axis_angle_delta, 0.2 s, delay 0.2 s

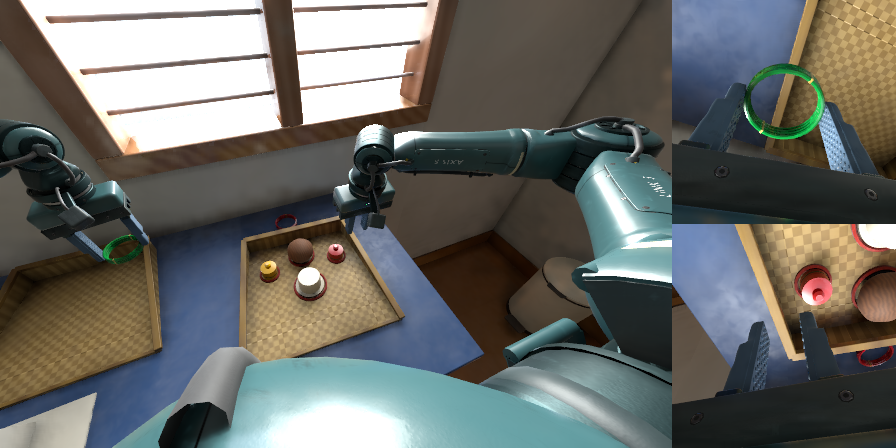R 454 -218 133, 17 0 -99, 1 100 1, 28. L 540 243 169, 1 -1 -100, -18 98 -1, 63. Base. Camera 105 -31 537, 65 -26 -71, -37 -93 0

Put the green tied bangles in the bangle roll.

right position: 0.0 0.1 0.0; rotation: -0.93 -0.37 -0.05 0.1
left position: 0.0 0.1 0.0; rotation: -1.00 -0.09 0.00 0.1; gripper: 6.0
base: 0.5 -1.1 0.5
